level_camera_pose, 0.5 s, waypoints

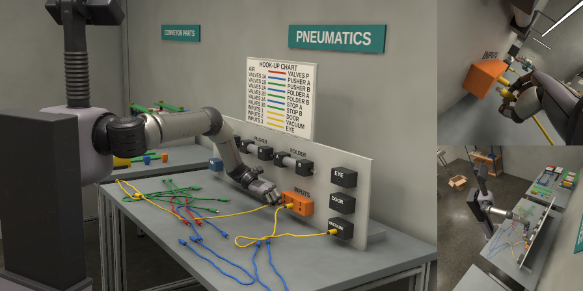R 203 587 1614, 52 84 -16, 42 -41 -81, 4, tips 14 27 90, 15 48 92, 5 38 52, -9 36 47. Base. Camera 1488, 0 23 97, 100 -1 0
R551647653552584484542459419004t500500500i500500500m500500500r500500500 B500500500

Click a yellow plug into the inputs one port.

R553647655552584484542459419000t502513494i503487492
